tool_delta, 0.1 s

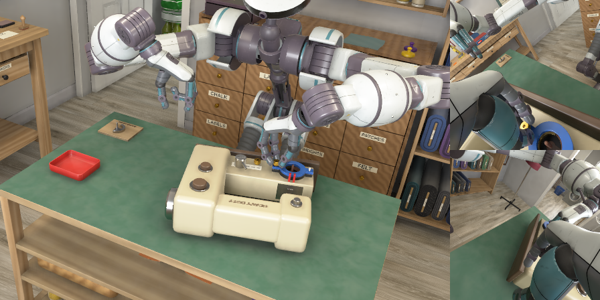R -87 662 1337, 0 100 0, 99 0 -15, 26, tips 21 26 153, 22 90 154, 9 54 93. L 207 737 1195, 1 100 2, 75 0 -66, 7, tips 22 -42 152, 34 -67 155, 9 -71 154. Base. Camera 874, 4 52 86, 100 -8 0

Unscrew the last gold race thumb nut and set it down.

R499500500500500500501t500500500i500499500m500500501 L499502500501498447493t500488496i498507497m500507497 B500500500
